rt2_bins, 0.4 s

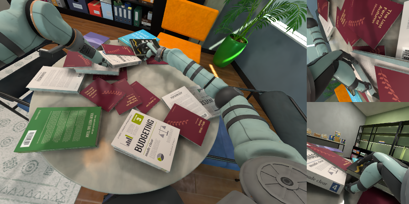R 783 -231 781, 38 61 -70, 87 1 49, 40, tips 13 4 104, 14 78 105, 5 37 63. L 712 -23 819, 69 -16 -71, 54 77 35, 41, tips 13 -3 104, 13 -76 105, 5 -36 62. Base. Head -24 35. Camera 276 -37 1133, 46 -34 -82, -38 -91 16

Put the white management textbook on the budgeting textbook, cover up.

0 127 132 129 128 128 128 127 129 129 128 128 127 128 128 128 128 131 120 126 128 128 128 124 128 128 128 128 128 128 128 128 128 128 128 128 128 128
